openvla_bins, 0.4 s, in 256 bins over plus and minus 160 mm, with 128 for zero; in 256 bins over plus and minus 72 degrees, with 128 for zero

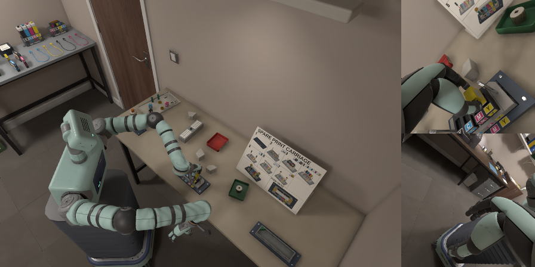R -82 454 1119, 1 66 75, -95 25 -20, 63, tips 13 2 105, 18 77 106, 3 77 105. L -21 238 1446, 0 66 75, -69 54 -48, 12, tips 13 -21 104, 13 -53 106, 5 -37 53. Base. Camera 1314, -1 -67 -74

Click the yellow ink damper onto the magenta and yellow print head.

128 128 128 128 128 128 199 128 128 128 128 128 128 128 128 128 129 132 133 128 127 128 0 128 128 128 128 128 128 128 128 128 128 128 128
